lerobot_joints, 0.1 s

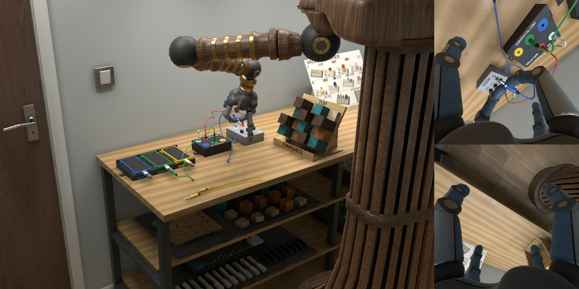R joints 100 83 -89 134 86 -96 -57, 411 -496 283, 0 0 -100, 0 100 0, 195, tips 0 -110 179, 109 0 179, 0 109 179, -109 0 179. L joints 61 86 -115 124 49 -67 -9, 625 283 130, 37 4 -93, -10 100 0, 6, tips 0 12 162, 115 0 177, 0 -14 162, -116 0 177. Torso joints 406. Base. Camera -1331 1165 938, 85 -34 -39, -38 -93 -1
{"right_j1.pos": 100.4, "right_j2.pos": 82.6, "right_j3.pos": -88.6, "right_j4.pos": 133.7, "right_j5.pos": 85.5, "right_j6.pos": -96.0, "right_j7.pos": -57.0, "right_grip.pos": 100, "right_thumb_x.pos": 0.0, "right_thumb_y.pos": -109.6, "right_thumb_z.pos": 178.9, "right_index_x.pos": 109.5, "right_index_y.pos": 0.0, "right_index_z.pos": 179.0, "right_middle_x.pos": 0.0, "right_middle_y.pos": 109.4, "right_middle_z.pos": 179.0, "right_ring_x.pos": -109.4, "right_ring_y.pos": 0.0, "right_ring_z.pos": 179.0, "left_j1.pos": 61.3, "left_j2.pos": 85.9, "left_j3.pos": -115.1, "left_j4.pos": 124.2, "left_j5.pos": 48.8, "left_j6.pos": -66.8, "left_j7.pos": -9.4, "left_grip.pos": 3, "left_thumb_x.pos": 0.0, "left_thumb_y.pos": 12.1, "left_thumb_z.pos": 161.8, "left_index_x.pos": 115.3, "left_index_y.pos": 0.0, "left_index_z.pos": 177.0, "left_middle_x.pos": 0.3, "left_middle_y.pos": -13.9, "left_middle_z.pos": 162.4, "left_ring_x.pos": -116.1, "left_ring_y.pos": -0.1, "left_ring_z.pos": 176.8, "t1.pos": 405.7, "forward.pos": 0.0, "left.pos": 0.0, "turn_left.pos": 0.0}

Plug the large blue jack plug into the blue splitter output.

{"right_j1.pos": 100.3, "right_j2.pos": 82.7, "right_j3.pos": -88.5, "right_j4.pos": 133.7, "right_j5.pos": 85.6, "right_j6.pos": -96.1, "right_j7.pos": -57.0, "right_grip.pos": 100, "right_thumb_x.pos": 0.0, "right_thumb_y.pos": -109.6, "right_thumb_z.pos": 178.9, "right_index_x.pos": 109.4, "right_index_y.pos": 0.0, "right_index_z.pos": 179.0, "right_middle_x.pos": 0.0, "right_middle_y.pos": 109.4, "right_middle_z.pos": 179.0, "right_ring_x.pos": -109.4, "right_ring_y.pos": 0.0, "right_ring_z.pos": 179.0, "left_j1.pos": 62.1, "left_j2.pos": 88.3, "left_j3.pos": -116.7, "left_j4.pos": 125.8, "left_j5.pos": 50.2, "left_j6.pos": -61.9, "left_j7.pos": -16.8, "left_grip.pos": 0, "left_thumb_x.pos": 0.0, "left_thumb_y.pos": 8.2, "left_thumb_z.pos": 159.1, "left_index_x.pos": 115.8, "left_index_y.pos": 0.0, "left_index_z.pos": 176.9, "left_middle_x.pos": -0.1, "left_middle_y.pos": -6.1, "left_middle_z.pos": 157.2, "left_ring_x.pos": -115.7, "left_ring_y.pos": -0.1, "left_ring_z.pos": 177.0, "t1.pos": 404.3, "forward.pos": 0.0, "left.pos": -0.1, "turn_left.pos": 0.0}
